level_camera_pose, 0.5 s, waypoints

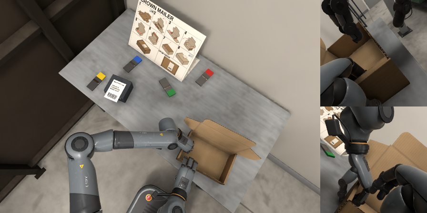R 121 914 12, 20 89 41, 40 -45 80, 52, tips 17 13 123, 27 81 124, 6 81 124, -16 81 121. L 127 1001 106, 0 100 1, -88 0 48, 3, tips 16 -41 121, 25 -60 124, 6 -61 124, -14 -61 120. Base. Camera 1827, 1 95 31, 100 -1 0
R530728253520589541540455580052t500500500i500500500m500500500r500500500 L532750277500600501412500548003t500500500i500500500m500500500r500500500 B500500500

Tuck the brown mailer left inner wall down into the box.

R525732256523586545540449576051 L532752276500600501412499548001t506469483i498519492m500510496r500504499
